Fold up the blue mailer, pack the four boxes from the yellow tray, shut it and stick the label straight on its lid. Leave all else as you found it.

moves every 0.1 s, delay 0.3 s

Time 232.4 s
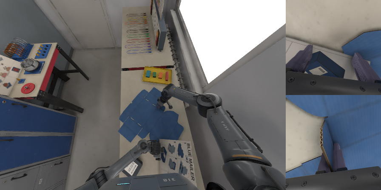C568 R543729310482596479435472429006e583609279 L538724215525594479505520598093e449651189 E496567

hold
hold
hold
hold
hold
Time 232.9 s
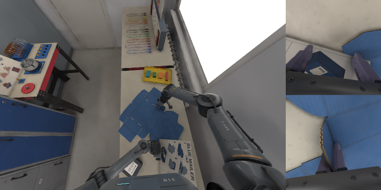C567 R535730311482596479435472429006e576610280 L531725217525594479505520598093e442652190 E496567

hold
hold
hold
hold
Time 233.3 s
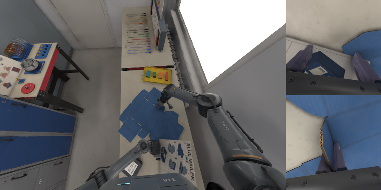C567 R535730311482596479435472429006e576610280 L531725217525594479505520598093e442652190 E496567

hold
hold
hold
hold
hold
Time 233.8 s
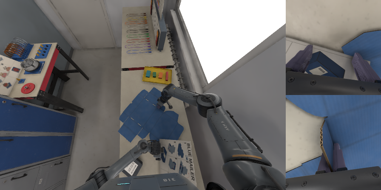C568 R543729310482596479435472429006e583609279 L538724215525595479505520598093e449651189 E496567

hold
hold
hold
hold
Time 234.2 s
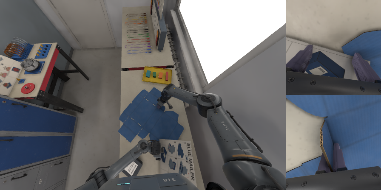C568 R543729310482596479436472429006e583609279 L538724215525594479505520598093e449651189 E496567

hold
hold
hold
hold
hold
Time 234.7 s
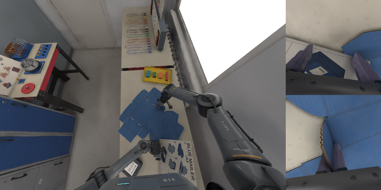C568 R543729310482596479436472429006e583609279 L538724215525594479505520598093e449651189 E496567

hold
hold
hold
hold
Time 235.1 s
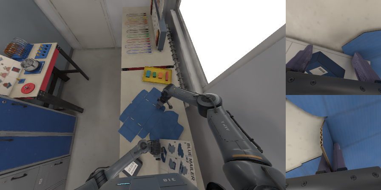C568 R543729310482596479435472429006e583609279 L538724215525594479505520598093e449651189 E496567

hold
L496502507501507499500
L493504514502513498500
L492505518502515497500
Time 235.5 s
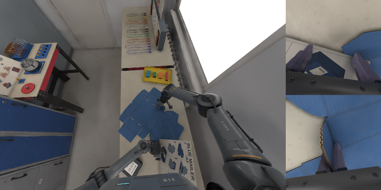C568 R543729310482596479436472429006e583609279 L538724215525594479505520598093e449651189 E496567

L493505515502515497500
L497504510502509499500
L503502503500503500500
L507502498499500500500
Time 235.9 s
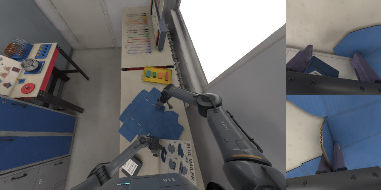C567 R535730311482596479435472429006e576610280 L528727223524594477524517596093e443652195 E496567

L509502496499498500500
L510503495499498501500
L510504494498498501500
L510504494498497501500
